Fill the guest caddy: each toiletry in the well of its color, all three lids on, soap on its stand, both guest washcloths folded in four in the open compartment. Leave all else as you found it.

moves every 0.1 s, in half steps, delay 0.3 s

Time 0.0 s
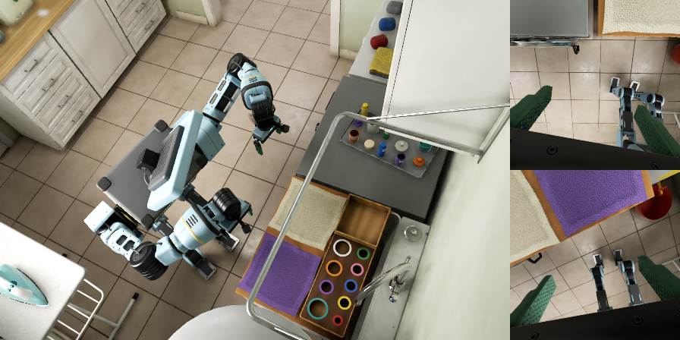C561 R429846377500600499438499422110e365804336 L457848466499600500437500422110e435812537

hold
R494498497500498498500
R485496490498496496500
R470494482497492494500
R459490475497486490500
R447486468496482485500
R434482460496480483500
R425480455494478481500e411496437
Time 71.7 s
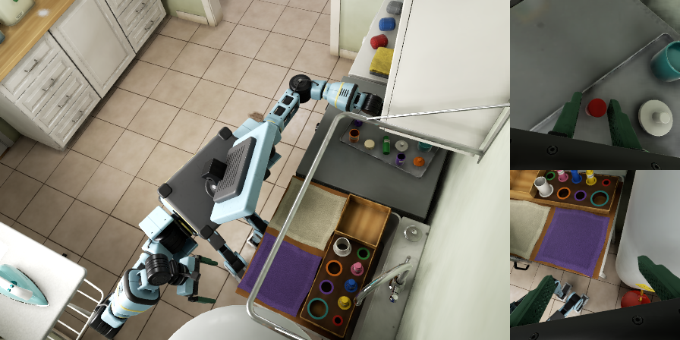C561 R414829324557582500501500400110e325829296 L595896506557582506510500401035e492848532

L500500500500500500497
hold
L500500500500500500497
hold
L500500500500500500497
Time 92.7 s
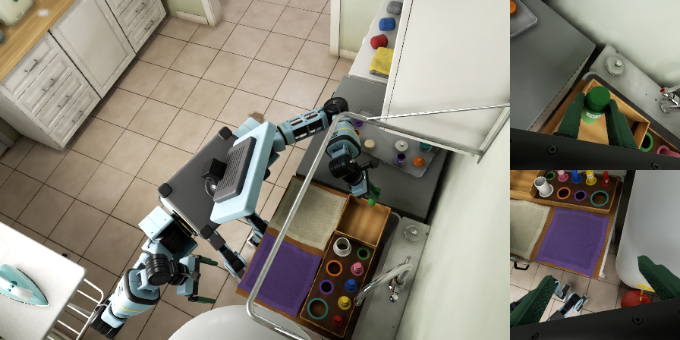C561 R414829324557582500501500400110e325829296 L556863407558579481493482402029e528841489

L469500402507510491500
L469502404505510489500
L468504408505510491500
L471508420505508491500
L477516435505508493500e491496437
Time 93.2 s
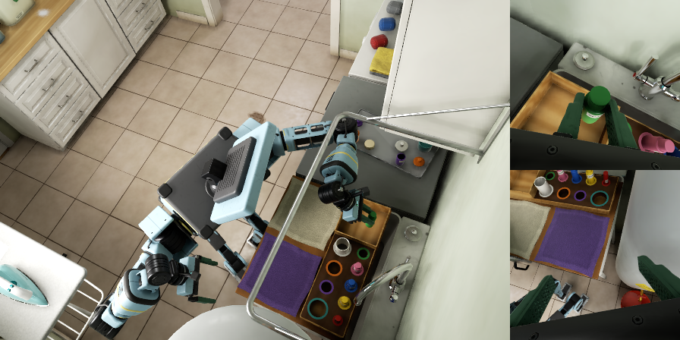C561 R414829324557582500501500400110e326829296 L549863381567572480478494403029e533839464

L485532458
L493544477500502498500
L497554492
L498552498
L500540500
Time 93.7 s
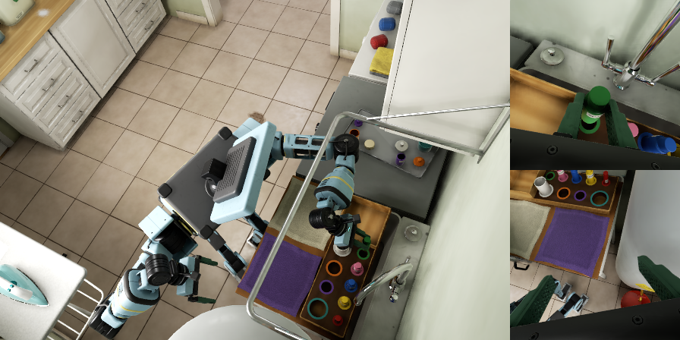C561 R414829324557582500501500400110e325829296 L542867361571568479471500404029e532839444

L500528500
L500516502
hold
hold
hold
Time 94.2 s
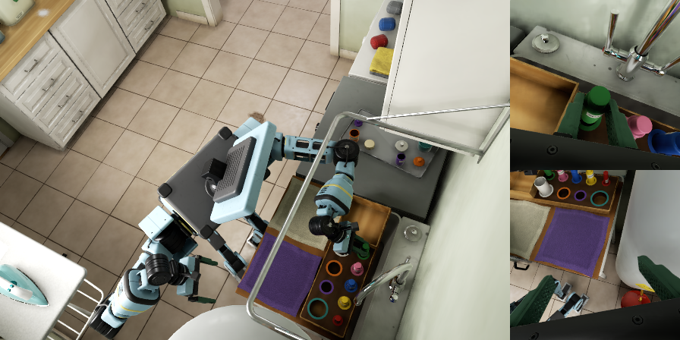C561 R414829324557582500501500400110e325829296 L542879360571567479471500404029e532846443

L500502500
L498504500
L498506500
L500506500
L500508500
L500512500e500498500
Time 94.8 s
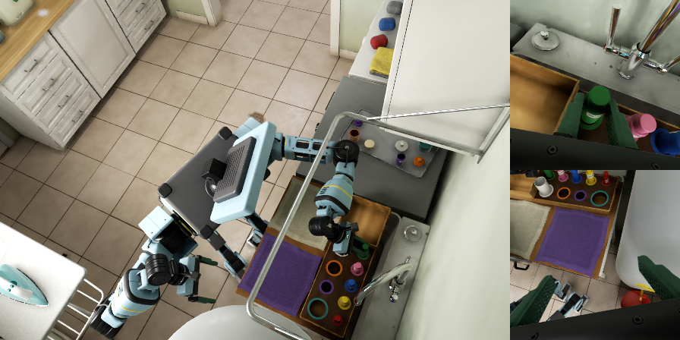C561 R414829324557582500501500400110e325829296 L542880360571567479471500404029e532847443

L500516500
L500516500
L500516500
L500514500
L500510500
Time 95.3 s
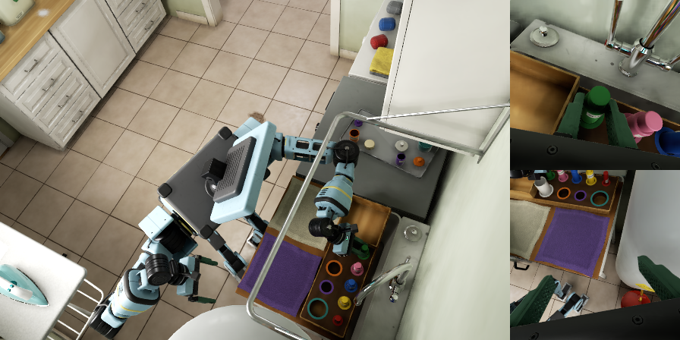C561 R414829324557582500501500400110e325829296 L542883360571567479471500404029e532847443

L500506500
L500504500
hold
hold
L500502500500500500510
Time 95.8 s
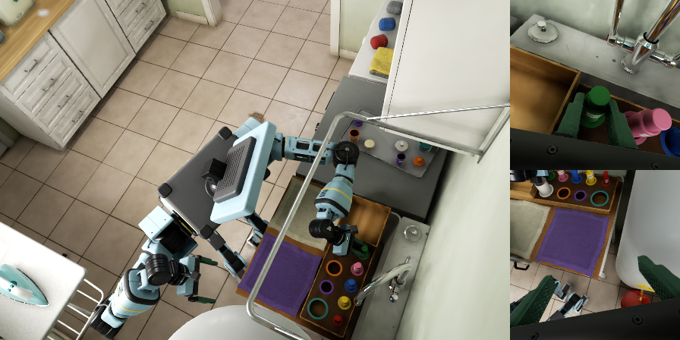C561 R414829324557582500501500400110e325829296 L542886360571567479471500404029e531849444

L500502500500500500507
L500500500
hold
L498494500
L496486502
L492474503
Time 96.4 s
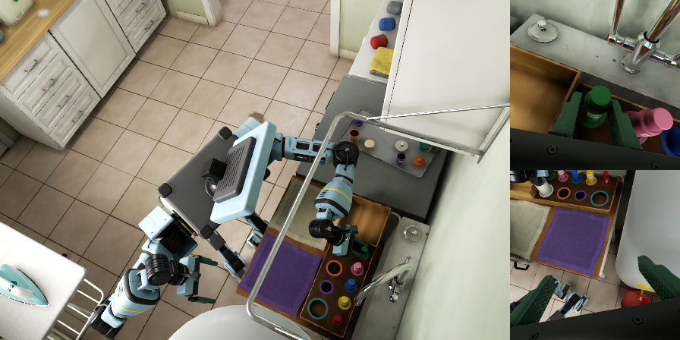C561 R414829324557582500501500400110e325829296 L542886360571567479471500404036e531849444

L489462505
L487456505
L485456504e499474494
L488464503
L492472501
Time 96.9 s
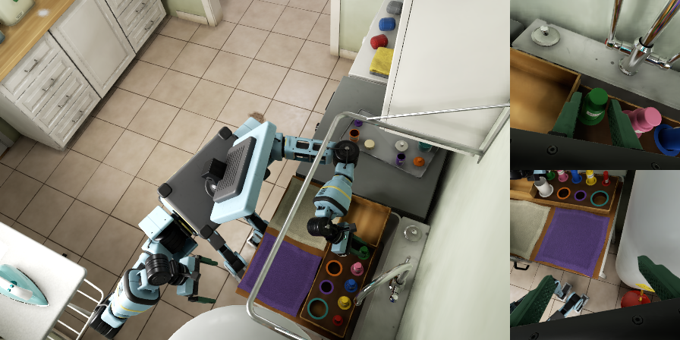C561 R414829324557582500501500400110e325829296 L540881361571567479471500404036e532847443

L496482502
hold
hold
hold
L503500512
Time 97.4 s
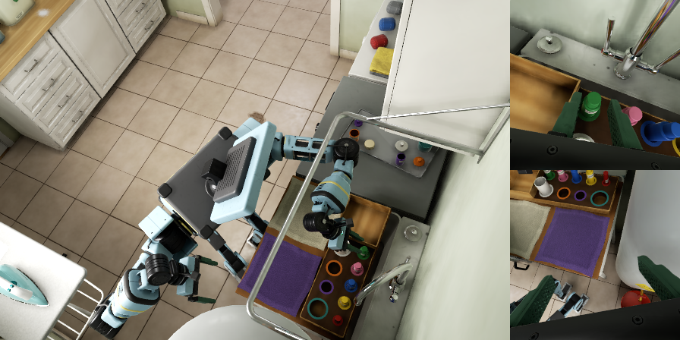C561 R414829324557582500501500400110e325829296 L537872362571567479471500404036e531842443

L505498527500500502503
L507498543
L510496555502502502506
L514494572502502504500e507496577
L516494586502502504504e503490595
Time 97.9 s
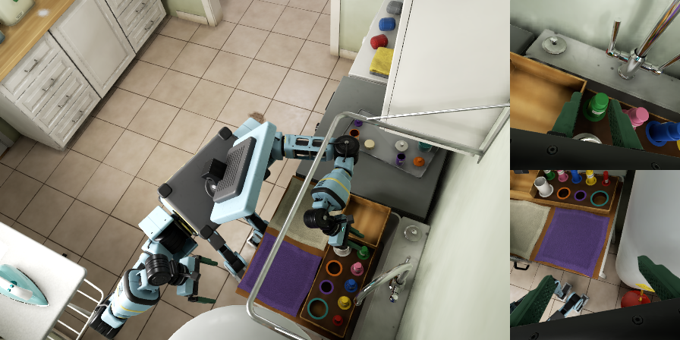C561 R414829324557582501501500400110e325829296 L538872366570568479471500404039e532842446

L519494597502502504500
L519494601502502504504
L518494603502502504500
L518494603502502504503
L516498603504502504500
